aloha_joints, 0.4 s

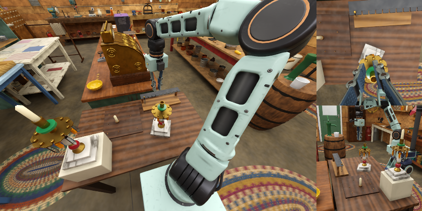R joints 59 30 79 99 -30 77 12, 474 -10 1140, -1 0 -100, 23 -97 0, 21. Torso joints 388. Base. Camera -4 114 1523, 65 -18 -74, -27 -96 0
[1.033, 0.528, 1.374, 1.720, -0.529, 1.349, 0.211, 0.15, 0.388, 0.000, 0.000, 0.000]

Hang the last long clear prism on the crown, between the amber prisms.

[0.698, 0.733, 1.154, 1.524, -0.683, 1.326, 0.323, 0.15, 0.387, 0.000, 0.000, 0.000]
